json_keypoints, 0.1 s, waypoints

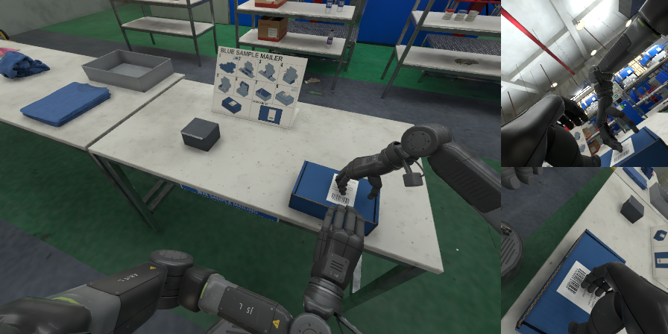R 475 -255 901, -6 -19 -98, 30 93 -20, 56, tips 15 12 124, 21 82 126, 4 82 125, -12 83 122, -28 85 110. L 319 -173 973, 84 -28 -47, -43 18 -88, 56, tips 15 -11 125, 21 -82 126, 4 -82 126, -13 -83 121, -28 -85 109. Base. Head 7 46. Camera 83 8 1405, 67 9 -74, 12 -99 -1
{"right": {"points": [482.3, -231.4, 1018.8, 463.1, -289.7, 909.1, 486.1, -219.5, 893.7], "thumb": [14.5, 11.6, 124.4], "index": [21.0, 82.2, 125.7], "middle": [4.3, 82.0, 125.1], "ring": [-12.3, 82.6, 121.5], "little": [-27.8, 85.1, 109.6]}, "left": {"points": [218.5, -139.4, 1028.9, 302.7, -165.7, 939.2, 335.5, -179.4, 1005.9], "thumb": [14.5, -11.2, 124.6], "index": [20.7, -81.6, 125.8], "middle": [3.7, -81.9, 125.6], "ring": [-12.6, -82.8, 121.4], "little": [-27.6, -84.9, 109.0]}, "base": [0.0, 0.0, 0.000], "head": [0.125, 0.805]}

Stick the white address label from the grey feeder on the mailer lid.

{"right": {"points": [459.9, -224.6, 1027.7, 440.4, -282.3, 917.4, 464.3, -210.9, 902.5], "thumb": [14.6, 12.5, 124.4], "index": [21.1, 82.9, 125.9], "middle": [4.3, 82.2, 125.1], "ring": [-12.3, 81.8, 121.6], "little": [-27.7, 85.1, 109.6]}, "left": {"points": [219.2, -139.1, 1029.0, 303.6, -165.7, 939.7, 336.0, -179.1, 1005.5], "thumb": [14.6, -11.3, 124.7], "index": [20.7, -81.5, 125.8], "middle": [3.8, -81.9, 125.8], "ring": [-12.6, -83.0, 121.4], "little": [-27.6, -84.6, 108.8]}, "base": [-0.2, -0.1, 0.000], "head": [0.130, 0.805]}
